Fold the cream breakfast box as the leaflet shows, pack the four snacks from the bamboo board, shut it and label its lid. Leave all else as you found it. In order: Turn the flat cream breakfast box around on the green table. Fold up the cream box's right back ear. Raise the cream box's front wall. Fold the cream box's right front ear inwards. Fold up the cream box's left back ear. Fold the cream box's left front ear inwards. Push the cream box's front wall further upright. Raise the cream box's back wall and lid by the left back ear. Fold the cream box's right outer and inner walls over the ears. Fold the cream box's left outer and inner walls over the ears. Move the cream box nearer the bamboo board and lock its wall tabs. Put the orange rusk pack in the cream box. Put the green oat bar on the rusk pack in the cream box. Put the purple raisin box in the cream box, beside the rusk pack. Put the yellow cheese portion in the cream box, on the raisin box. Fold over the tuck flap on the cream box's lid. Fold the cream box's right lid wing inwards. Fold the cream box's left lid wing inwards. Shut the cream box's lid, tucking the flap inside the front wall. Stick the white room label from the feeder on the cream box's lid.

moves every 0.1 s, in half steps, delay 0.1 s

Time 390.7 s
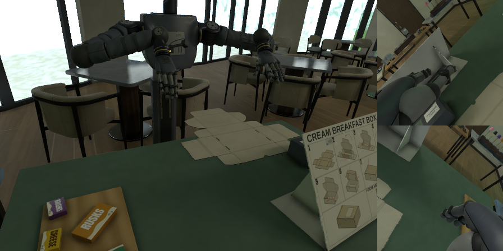C526 R484571470500600500532500405096t515488623i521606624m504606625r487607622l472604602e398543486 L584566495502598482488518598030t563400576i526359600m504351606r482358601l461379587e613540599

Lt492500504i501507507m500519513r501507507l500501501
Lt491509512i502517514m501569519r503545521l501516512
Lt484516516i503520516m501604486r506591501l509559514
Lt477518513i502522514m501585444r506594455l516581484
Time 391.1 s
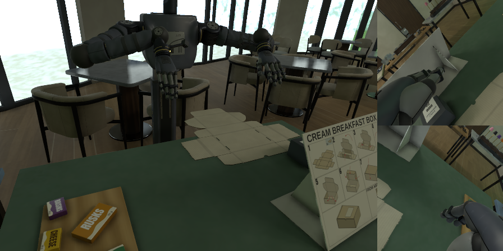C526 R484571470500600500532500405096t515488623i521606624m504606625r487607622l472604602e398543486 L584566495502598482488518598000t552408588i528373613m505419624r486407622l463400602e613540599

Lt481511506r504557441l515563455
Lt490506502i499511505r501513454l510525454
Lt497503501m500500491
Lt499503501r500499494l501499493
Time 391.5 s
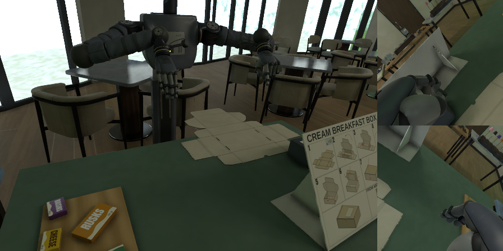C526 R484571470500600500532500405096t515488623i521606624m504606625r487607622l472604602e398543486 L584566495502598482488518598000t534419594i529389621m505460565r490463560l478463557e613540599

Rt504502501i500502499 Lt500503502l500500498
Rt531521502i501510496m500507499r500502499 Lt500502500
Rt555551491i503526485m500518496r499512496l498504498 Ll500500499
Rt555578471i505533477m500531489r497520491l494509493 Lt499500499
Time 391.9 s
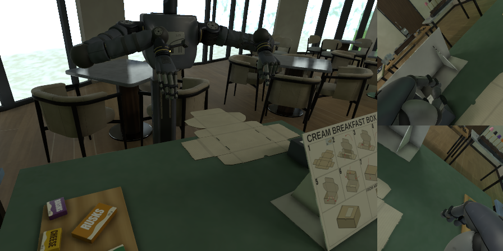C526 R484571470500600500532500405093t546507625i522615620m504614624r487610620l472605602e398543486 L584566495502598482488518598000t533422595i529390622m505460564r490463559l478463555e613540599

Rt521589454i505528477m500537480r496532480l490515487
Rt490569460i503518483m501524485r496525482l490515485
Ri501508491m501512490
Rt487512494i501503497m500505496r499501499l497504496
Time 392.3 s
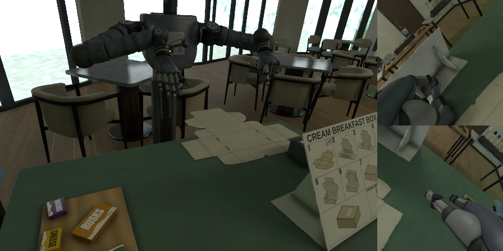C526 R484571470500600500532500405032t565598577i526642599m505649606r483642601l461619590e398543486 L584566495502598482488518598000t532422594i529390622m505460564r490463559l478463554e613540599

Rt495499504i501493507m500482513r500492507l499502498
Rt492491512i502483514m500426519r503450521l502481512
Rt484485515i502480516m501393483r506407498l510438512
Rt476484512i502478514m501415446r507409458l516419480
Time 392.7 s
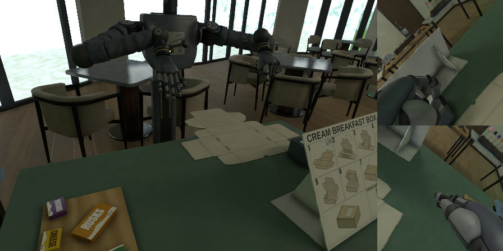C526 R484571470500600500532500405000t553592588i528627613m504577623r485590621l464596603e398543486 L584566495502598482488518598000t532422594i529390622m505460564r490463559l478463554e613540599

Rt480488508r505448440l514441454
Rt488492503i500490504r502487459l509477457
Rt495497501i499495502m500500493l503499479
Rt499497501m500501494r500500494l501501493
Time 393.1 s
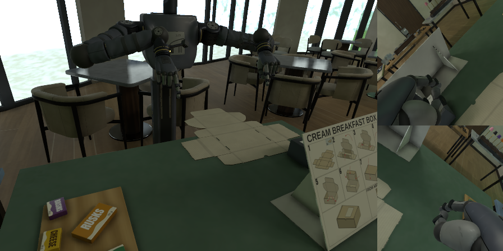C526 R484571470500600500532500405000t532580595i529611621m505540568r490537562l478536558e398543486 L584566495502598482488518598000t532422594i529390622m505460564r490463559l478463554e613540599

R503508503500492500500t501498500 L513516502
R508528509499478499500t501498500 L541550506
R511544515499466499500t500499499 L562576511
R512548516499462499500 L572584513
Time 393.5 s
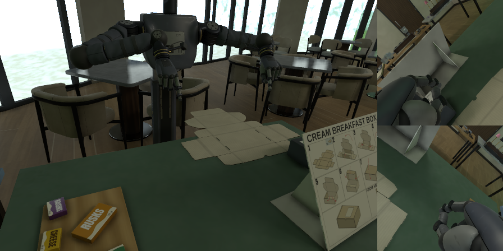C526 R486577472500600500546500411000t533578595i528610622m505541564r490537559l478537555e395546488 L591575496502598483488517598000t532422594i529390622m505460564r490463559l478463554e613539605

R512548513499460499500 L570584512
R512550513500460497500 L570586512
R512548513499462496500 L569586510
R513548515499462496500 L570584512
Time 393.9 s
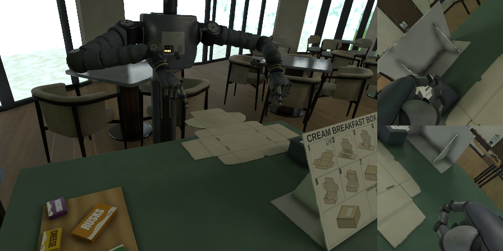C526 R488587475502600499569498428000t533578594i528610622m505541564r490537559l478537555e390550491 L606594499502598483488517598000t532422594i529390622m505460564r490463559l478463554e612540610

R513548515499462499500 L570584512
R512548513499462499500 L569586513
R512548513499462496500e488506508 L567584512
R511548515500462497500 L565580509
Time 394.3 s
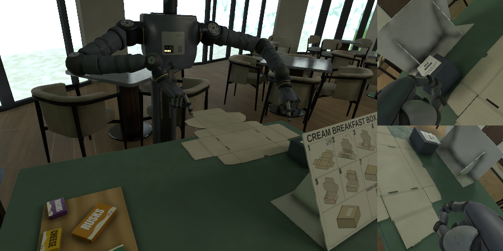C526 R492599478504600499589496454000t533578594i528610622m505541564r490537559l478537555e388553493 L623614502502598483488518598000t532422594i529390622m505460564r490463559l478463554e611544609

R512546513499462499500 L551562508501500499500
R512548513499460499500 L527530505
R512548513499460496500 L507506502
R511548515499462496500
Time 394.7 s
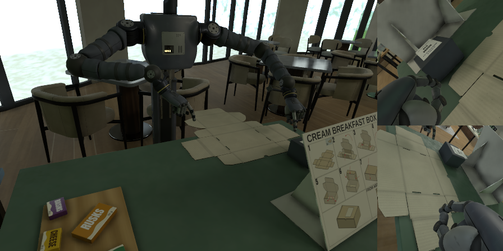C526 R494608481505600500597495478000t533578594i528610622m505541564r490537559l478537555e388554494 L628620502502599483488517598000t532422594i529390622m505460564r490463559l478463554e611548607

R512548516499462499500
R513548515499462499500
R511540512499468499500
R505520506499482499500
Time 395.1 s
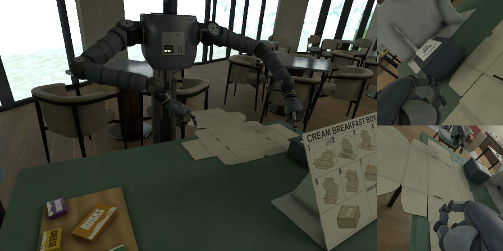C526 R497618484507600500600493504000t533578594i528610622m505541564r490537559l478537555e392557493 L628620502502599483488517598000t532422594i529390622m505460564r490463559l478463554e611548607

hold
hold
hold
R501528499 L500528503
